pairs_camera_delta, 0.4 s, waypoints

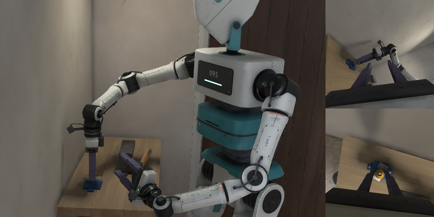R -284 264 1701, -4 96 28, -12 -28 95, 43. L -149 203 1516, -58 -43 69, 32 -90 -30, 60. Base. Camera 1533, 4 -96 -28

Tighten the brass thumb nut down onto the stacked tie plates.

R: position x=+0 y=+0 z=+0 rotation rx=+2.1 ry=-48.5 rz=-14.1 | L: position x=+0 y=+0 z=+0 | base forward=+0 left=+0 turn_left=+0.0
